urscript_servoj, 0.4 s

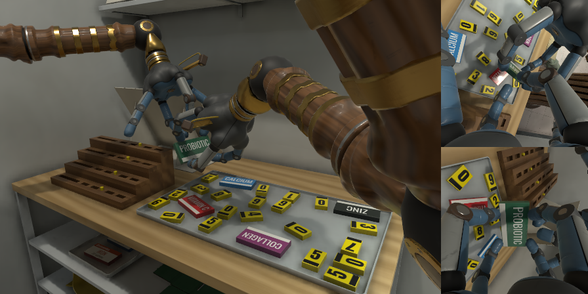R joints 83 35 -104 113 63 -55 10, 634 -99 166, 41 69 -60, 82 1 57, 76, tips 0 -48 178, 47 0 178, 1 47 178, -47 -1 178. L joints 27 58 -79 81 -89 82 -72, 654 -59 205, -30 -51 -80, -41 -69 60, 20, tips 0 20 179, 143 0 160, 0 -20 179, -146 0 157. Torso joints 483. Base. Camera -33 -386 377, 91 32 -28, 32 -95 -2
servoj([1.4526, 0.6185, -1.8109, 1.9765, 1.0911, -0.9525, 0.1784]) # right
rq_move(156) # right
set_thumb([0.000, -0.048, 0.178]) # right
set_index([0.047, 0.000, 0.178]) # right
set_middle([0.001, 0.047, 0.178]) # right
set_ring([-0.047, -0.001, 0.178]) # right
servoj([0.4729, 1.0068, -1.3809, 1.4126, -1.5549, 1.4338, -1.2653]) # left
rq_move(229) # left
set_thumb([0.000, 0.020, 0.179]) # left
set_index([0.143, 0.000, 0.160]) # left
set_middle([0.000, -0.020, 0.179]) # left
set_ring([-0.146, 0.000, 0.157]) # left
set_torso([0.483])
set_base([0.000, 0.000, 0.0000])

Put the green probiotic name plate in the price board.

rq_move(176) # right
set_thumb([0.000, -0.044, 0.177]) # right
set_index([0.041, -0.004, 0.176]) # right
set_middle([-0.003, 0.042, 0.177]) # right
set_ring([-0.040, 0.002, 0.176]) # right
servoj([0.4744, 0.9935, -1.3813, 1.4219, -1.5707, 1.4281, -1.2517]) # left
set_index([0.146, 0.000, 0.157]) # left
set_base([0.000, 0.000, -0.0002])
